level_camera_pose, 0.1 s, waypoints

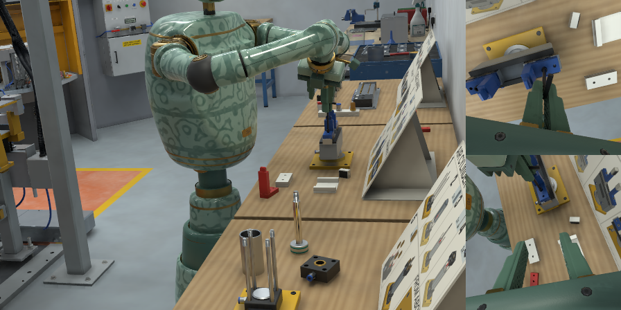R 205 352 1687, 5 79 61, 91 21 -35, 42. L 240 423 1852, -4 100 2, -70 -1 -72, 5. Base. Camera 610, -2 28 96, 100 9 0
R551588672505579561591521465042 L560606713496600502430499428005 B500500500

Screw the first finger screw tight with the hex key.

R551588672505579561592520466042 L560603713498600502431501427000
